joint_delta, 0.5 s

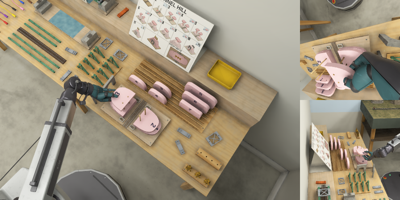R joints -34 82 99 -50 -79 -87, 641 164 127, 65 -76 -6, -3 6 -100, 13, tips 16 31 122, 22 60 122, 5 60 123, -12 63 118, -27 55 107. Torso joints 693. Base. Camera 381 -296 1386, 27 23 -93, 66 -76 0

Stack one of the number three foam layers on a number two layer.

R507486495497514506520t500490499i500513500m500513500r500511501l500513500 B500500500
